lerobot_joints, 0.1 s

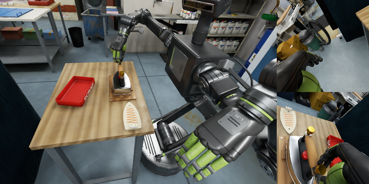R joints 124 62 -106 125 -77 57 -165, 394 -152 1013, 0 0 -100, 65 76 0, 19, tips 15 30 124, 24 64 125, 6 64 125, -10 43 56, -22 42 51. L joints -25 77 84 120 87 -115 27, 269 480 1099, 1 0 -100, -97 -26 -1, 96, tips 15 12 123, 21 -106 124, 4 -106 125, -13 -107 122, -28 -104 102. Torso joints 336. Base. Camera 462 596 1406, -20 -73 -65, -98 20 6
{"right_j1.pos": 124.3, "right_j2.pos": 61.7, "right_j3.pos": -105.6, "right_j4.pos": 124.8, "right_j5.pos": -77.5, "right_j6.pos": 57.3, "right_j7.pos": -165.3, "right_grip.pos": 19, "right_thumb_x.pos": 15.0, "right_thumb_y.pos": 30.1, "right_thumb_z.pos": 124.1, "right_index_x.pos": 23.9, "right_index_y.pos": 63.6, "right_index_z.pos": 124.9, "right_middle_x.pos": 5.9, "right_middle_y.pos": 64.1, "right_middle_z.pos": 125.2, "right_ring_x.pos": -10.3, "right_ring_y.pos": 42.8, "right_ring_z.pos": 56.1, "right_little_x.pos": -22.0, "right_little_y.pos": 41.5, "right_little_z.pos": 50.8, "left_j1.pos": -24.8, "left_j2.pos": 77.0, "left_j3.pos": 84.4, "left_j4.pos": 120.0, "left_j5.pos": 86.6, "left_j6.pos": -115.0, "left_j7.pos": 26.7, "left_grip.pos": 100, "left_thumb_x.pos": 15.0, "left_thumb_y.pos": 12.0, "left_thumb_z.pos": 123.1, "left_index_x.pos": 21.1, "left_index_y.pos": -105.7, "left_index_z.pos": 124.2, "left_middle_x.pos": 4.0, "left_middle_y.pos": -106.2, "left_middle_z.pos": 125.3, "left_ring_x.pos": -12.6, "left_ring_y.pos": -106.9, "left_ring_z.pos": 121.5, "left_little_x.pos": -28.2, "left_little_y.pos": -104.4, "left_little_z.pos": 102.2, "t1.pos": 336.3, "forward.pos": 0.0, "left.pos": 0.0, "turn_left.pos": 0.0}

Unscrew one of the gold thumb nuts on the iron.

{"right_j1.pos": 125.3, "right_j2.pos": 61.5, "right_j3.pos": -106.1, "right_j4.pos": 126.1, "right_j5.pos": -80.8, "right_j6.pos": 57.7, "right_j7.pos": -157.8, "right_grip.pos": 21, "right_thumb_x.pos": 15.0, "right_thumb_y.pos": 28.1, "right_thumb_z.pos": 124.1, "right_index_x.pos": 23.9, "right_index_y.pos": 65.6, "right_index_z.pos": 124.9, "right_middle_x.pos": 5.9, "right_middle_y.pos": 66.1, "right_middle_z.pos": 125.1, "right_ring_x.pos": -10.7, "right_ring_y.pos": 42.3, "right_ring_z.pos": 55.8, "right_little_x.pos": -21.6, "right_little_y.pos": 41.5, "right_little_z.pos": 50.7, "left_j1.pos": -24.8, "left_j2.pos": 77.0, "left_j3.pos": 84.4, "left_j4.pos": 120.0, "left_j5.pos": 86.6, "left_j6.pos": -115.0, "left_j7.pos": 26.7, "left_grip.pos": 100, "left_thumb_x.pos": 15.0, "left_thumb_y.pos": 12.0, "left_thumb_z.pos": 123.1, "left_index_x.pos": 21.1, "left_index_y.pos": -105.6, "left_index_z.pos": 124.2, "left_middle_x.pos": 4.0, "left_middle_y.pos": -106.2, "left_middle_z.pos": 125.3, "left_ring_x.pos": -12.6, "left_ring_y.pos": -106.9, "left_ring_z.pos": 121.5, "left_little_x.pos": -28.2, "left_little_y.pos": -104.4, "left_little_z.pos": 102.2, "t1.pos": 336.3, "forward.pos": 0.1, "left.pos": 0.0, "turn_left.pos": 0.0}
